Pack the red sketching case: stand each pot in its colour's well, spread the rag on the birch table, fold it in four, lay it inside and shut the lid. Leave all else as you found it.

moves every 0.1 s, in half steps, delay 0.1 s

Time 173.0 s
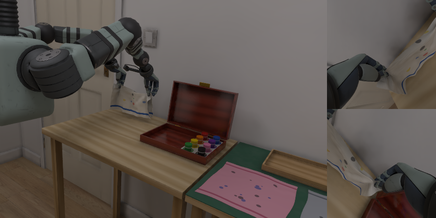C518 R492579555501600500554500584000t512533604i518542606m503540605r489539602e472507468 L449579584500600500440500420000t514464604i518456606m503461606r490462602e372517542

hold
hold
hold
hold
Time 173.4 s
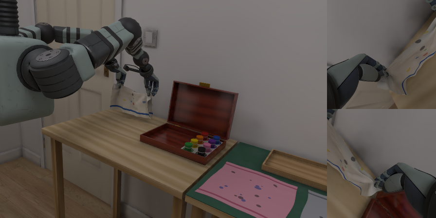C518 R492579555501600500554500584000t512533604i518542606m503540605r489539602e472507468 L449579584500600500440500420000t514463604i519456606m503462606r490462602e372517542

hold
hold
hold
hold
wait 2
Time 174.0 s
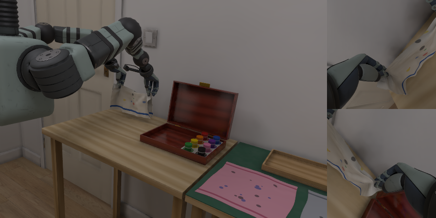C518 R492579555501600500554500584000t512533604i518542606m503540605r489539602e472507468 L449579584500600500440500420000t514463604i518457606m503462606r490462602e372517542

hold
hold
hold
hold
